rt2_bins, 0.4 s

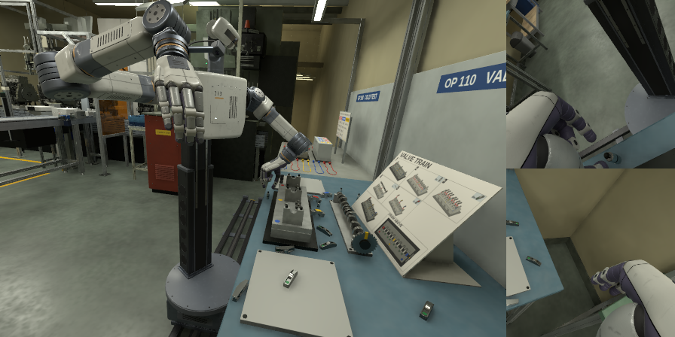R 545 -420 1207, 0 0 -100, 95 -30 0, 96, tips 15 -12 123, 21 106 124, 4 106 125, -13 107 122, -28 104 102. L 340 84 924, 0 0 -100, 78 62 0, 13, tips 15 -27 124, 15 -67 125, 6 -44 74, -10 -40 66, -21 -40 59. Base. Camera 939 -646 1270, -67 69 -28, 71 71 7

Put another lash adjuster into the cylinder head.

0 128 128 128 128 128 128 0 128 128 128 128 128 128 128 128 128 128 128 128 128 128 128 128 128 108 126 128 128 220 128 128 128 128 128 128 128 128 128 128 128 128 128 128 128 128 128 128
